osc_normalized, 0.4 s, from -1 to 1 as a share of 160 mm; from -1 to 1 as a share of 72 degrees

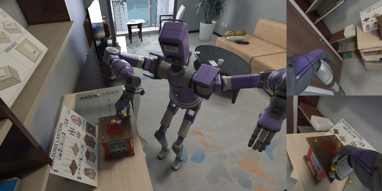R 463 -110 209, -5 1 -100, 98 -17 -5, 18, tips 16 30 124, 24 62 125, 6 63 125, -10 41 57. L 300 501 367, 0 0 -100, -100 0 0, 96, tips 15 12 123, 21 -106 124, 4 -106 125, -13 -107 122. Base. Camera 860 422 893, -57 -53 -63, -66 75 -4

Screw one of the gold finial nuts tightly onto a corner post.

[-0.004, -0.008, -0.001, 0.000, -0.001, -0.628, 0.94, -0.001, -0.009, 0.007, 0.000, 0.000, 0.000, 0.001, 0.007, 0.005, 0.000, 0.006, -0.006, 0.000, 0.000, 0.000, 0.000, 0.000, 0.000, -1.00, 0.000, 0.000, 0.000, 0.000, 0.000, 0.000, 0.000, 0.000, 0.000, 0.000, 0.000, 0.000, 0.000, 0.000, 0.000]
